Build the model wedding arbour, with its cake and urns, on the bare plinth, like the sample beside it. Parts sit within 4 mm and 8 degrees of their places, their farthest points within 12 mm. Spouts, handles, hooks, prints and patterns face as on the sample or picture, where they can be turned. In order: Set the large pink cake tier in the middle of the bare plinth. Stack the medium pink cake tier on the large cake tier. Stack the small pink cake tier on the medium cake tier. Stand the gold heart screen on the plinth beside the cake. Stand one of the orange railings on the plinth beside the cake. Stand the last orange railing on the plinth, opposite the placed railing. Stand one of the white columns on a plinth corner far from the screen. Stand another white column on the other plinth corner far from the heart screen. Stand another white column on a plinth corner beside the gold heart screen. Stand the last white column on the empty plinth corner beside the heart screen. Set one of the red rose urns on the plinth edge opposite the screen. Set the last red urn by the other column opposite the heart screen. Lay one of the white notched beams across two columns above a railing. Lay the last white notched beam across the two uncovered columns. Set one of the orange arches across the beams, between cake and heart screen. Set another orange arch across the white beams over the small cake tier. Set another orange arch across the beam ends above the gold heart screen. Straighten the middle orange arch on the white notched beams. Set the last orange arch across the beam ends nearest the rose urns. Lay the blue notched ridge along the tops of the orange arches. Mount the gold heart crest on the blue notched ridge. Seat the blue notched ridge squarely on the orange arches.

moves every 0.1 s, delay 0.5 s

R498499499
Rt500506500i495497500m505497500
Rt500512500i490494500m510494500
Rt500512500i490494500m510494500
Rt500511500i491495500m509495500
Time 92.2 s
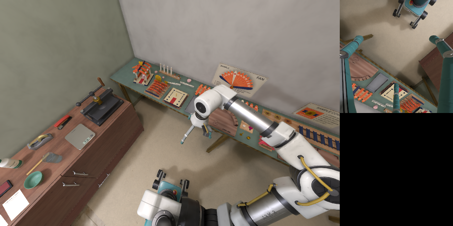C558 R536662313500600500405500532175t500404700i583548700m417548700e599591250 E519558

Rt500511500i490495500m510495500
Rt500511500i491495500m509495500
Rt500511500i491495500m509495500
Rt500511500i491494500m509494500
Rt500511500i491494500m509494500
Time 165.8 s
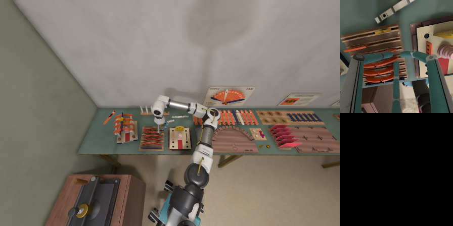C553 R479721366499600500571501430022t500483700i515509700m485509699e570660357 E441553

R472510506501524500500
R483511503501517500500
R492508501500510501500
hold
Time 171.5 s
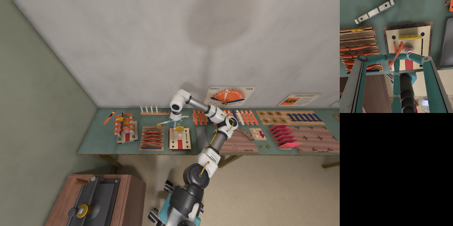C553 R513704363498600501583502444000t500491698i505504698m496504699e595662341 E441553

R514533497500485500500
R508537497501484500500
R505538498501484501500
R502534498501487501500
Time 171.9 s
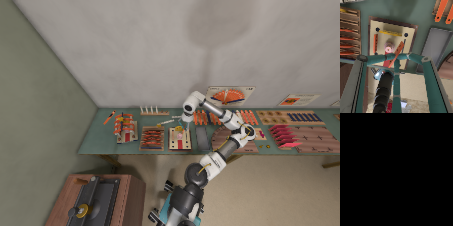C553 R531705360498600500595502469000t500491698i505504698m496504699e610656323 E441553

R501526499501491501500
R500515499500495500500
hold
hold
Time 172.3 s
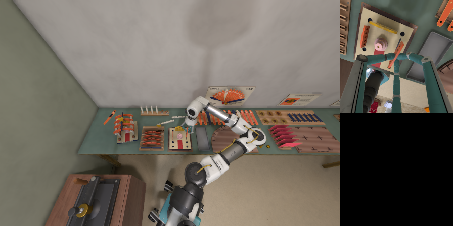C553 R537716359498600500599502487000t500491698i505503698m496503699e615652315 E441553

hold
Rt499519493i480484489m520482488
hold
hold
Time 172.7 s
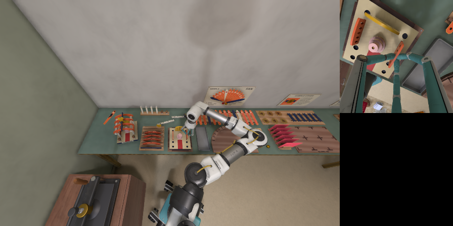C553 R538726359497600500600503500000t500491698i505503698m496503699e616652313 E441553

hold
R499499499
hold
hold
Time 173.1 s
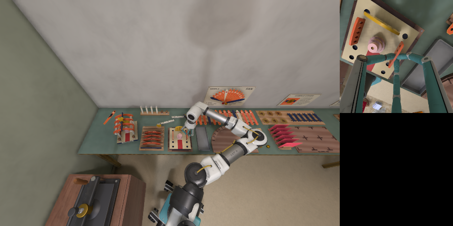C553 R538726359498600500600502500000t500491699i505503698m496503699e616652313 E441553

hold
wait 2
Rt499520492m520482488
hold
hold
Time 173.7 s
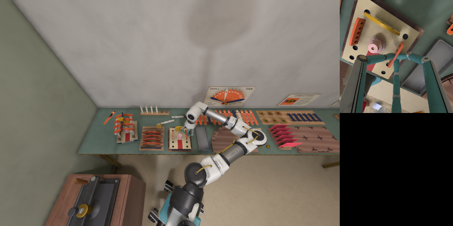C553 R537726359498600500600502500000t500491699i505503698m496503699e616652314 E441553

R500499498
R501501497e502505498
R502502497
R502503498
R501503499
R500504499
R500504499
R500505499t499520492i481485490m520481488
R500505499
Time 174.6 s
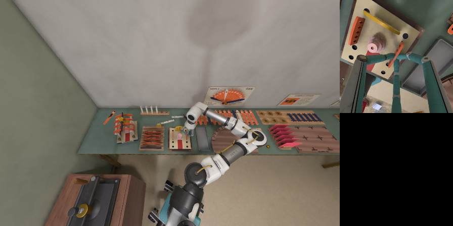C553 R538727359498600500600502500000t500491699i505503698m496503699e616653313 E441553

R500505499
R500505499
R499505499
R499504499
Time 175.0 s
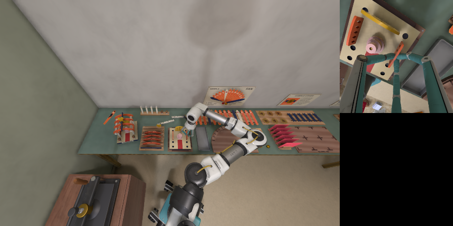C553 R538729359498600500600502500000t500491699i505503698m496503699e616653313 E441553

hold
hold
R500501499
R500499499t499516494i486489493m515486492
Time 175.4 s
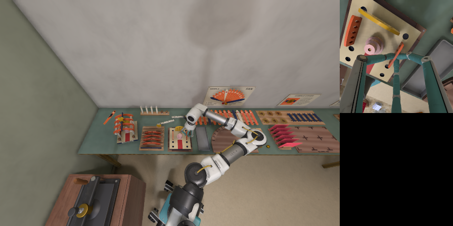C553 R538731359498600500600502500000t500491699i504503698m496503699e616653313 E441553

Rt500505498i495496498m505495498
R500499499t500499500i501500500m499500500
Rt500499500i501501500m499501500
Rt500499500i501501500m499501500
Rt500498500i502501500m498501500
Rt500496500i505502500m494503500
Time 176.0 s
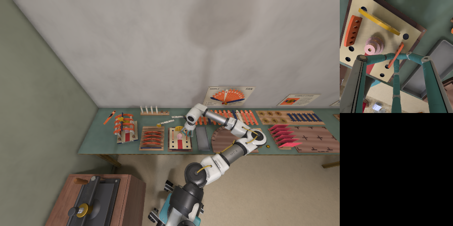C553 R538731359498600500600502500000t500490699i505503698m496503699e616653314 E441553

Rt500495500i506503500m492504500
Rt500498500i505502501m494503500
hold
hold
hold
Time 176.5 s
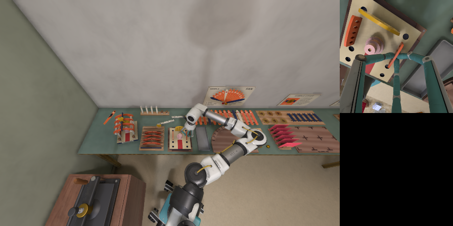C553 R538731359498600500600502500006t500487699i507505699m494505699e616653314 E441553

R500490499
R500481499501499500500t500497500i504502500m497501500
R498473500501497500500t500495500i505503500m495502500e500502501
R495469502501495500500
R489468508501493500500
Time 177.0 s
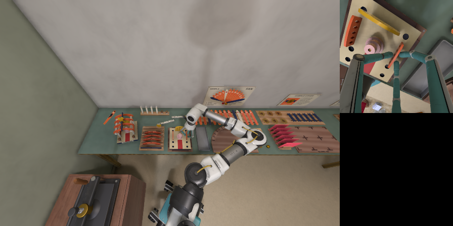C553 R538731359498600500600502500018t500484699i513507699m487508699e616653313 E441553

R483469515501492500500
R473471523501490499500
R464474532501488499500
R456479539501486499500e459505554
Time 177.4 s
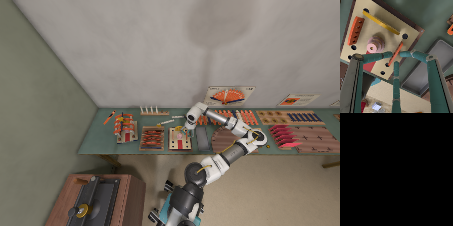C553 R538726359498600500600502501024t500481699i516509699m484509699e616653313 E441553

R452484543501486499500e453508555
R450488544502485499500e450510552
R449489544502485500500
R449490544503485500500
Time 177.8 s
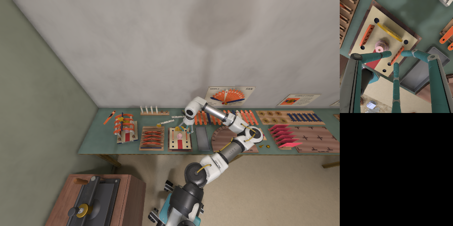C553 R533716364498600501599502510029t500479699i518510700m482510699e612653320 E441553

R450490545503486500500
R450490545502486499500
R450490545502485499500
R450490544502485499500
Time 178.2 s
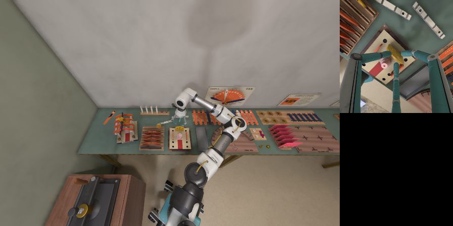C553 R515710380499600502596501529029t500479699i518510700m482510699e593655342 E441553

R450490544503485499500e436504524
R450491544503486499500
R451492544503486499500
R455496540503487499500
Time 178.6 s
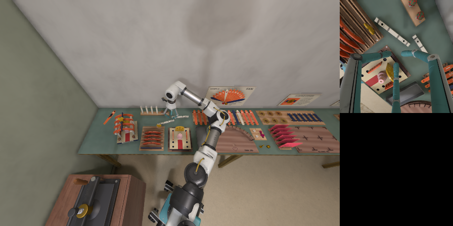C553 R501707393499600503590500543029t500479699i518510700m482510699e578658352 E441553

R462501534503488499500
R473506524502491499500
R484509515502494500500
R493508507
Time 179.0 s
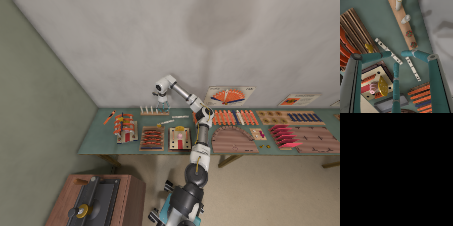C553 R481704411499600504580498559029t500479699i518510699m482510699e550660362 E441553

hold
R500500499501499500500
hold
R500498498
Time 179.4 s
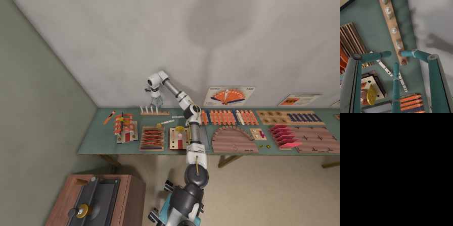C553 R470705421500600505573497569029t500479699i518510699m482510699e538659364 E441553

hold
R500501499
R500507500
R500515501
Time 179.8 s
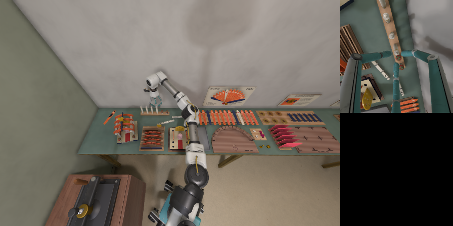C553 R468707423500600506571496571029t500479699i518510699m482510699e535659364 E441553

R500522500
R500524500
R501525499
R501521499t500504500i496498500m504498500
R501517498
